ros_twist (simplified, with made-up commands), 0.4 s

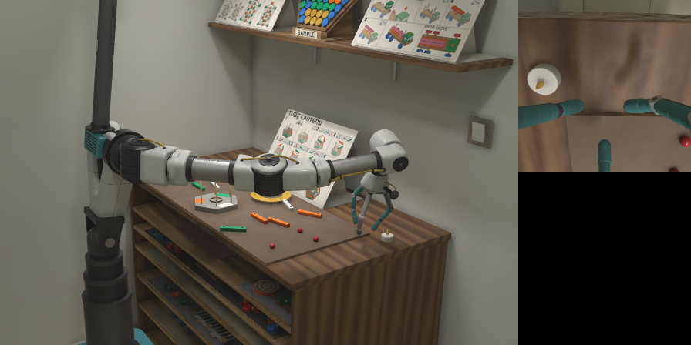R 674 -487 53, -1 27 -96, -89 44 13, 52, tips 0 -33 198, 27 16 198, -27 16 198. Base. Camera -590 -1935 863, 50 81 -32, 85 -52 0

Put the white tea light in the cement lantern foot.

twist: {linear: {x: -0.001, y: 0.009, z: 0.004}, angular: {x: -0.01, y: 0.00, z: 0.00}}
gripper: {position: 0.062}
thumb: {thumb_x: 0.000, thumb_y: -0.018, thumb_z: 0.006}
index: {index_x: 0.023, index_y: 0.013, index_z: 0.006}
middle: {middle_x: -0.023, middle_y: 0.013, middle_z: 0.006}
cmd_vel: {linear: {x: -0.008, y: -0.046}, angular: {z: 0.082}}
